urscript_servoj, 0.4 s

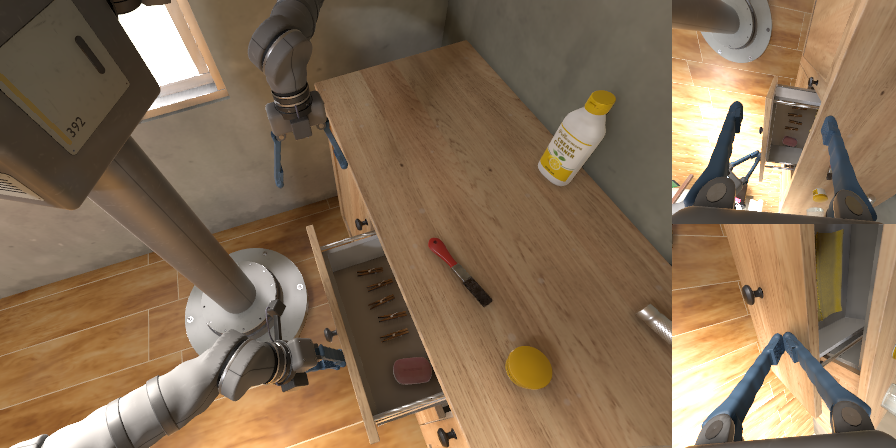R joints 38 57 -68 106 58 -51 -51, 540 -249 164, 48 28 -83, 73 41 55, 0. L joints 75 36 -82 121 111 -107 57, 427 79 340, 6 -12 -99, 87 49 -1, 124. Camera 643 -361 902, -20 49 -85, 97 22 -10
servoj([0.6682, 0.9989, -1.1935, 1.8457, 1.0047, -0.8891, -0.8984]) # right
rq_move(255) # right
servoj([1.3048, 0.6364, -1.4281, 2.1138, 1.9300, -1.8696, 0.9935]) # left
rq_move(1) # left

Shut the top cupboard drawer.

servoj([0.7678, 0.7798, -1.1900, 1.5955, 1.0238, -0.8618, -0.9872]) # right
servoj([1.3035, 0.6374, -1.4268, 2.1132, 1.9293, -1.8682, 0.9909]) # left
rq_move(0) # left
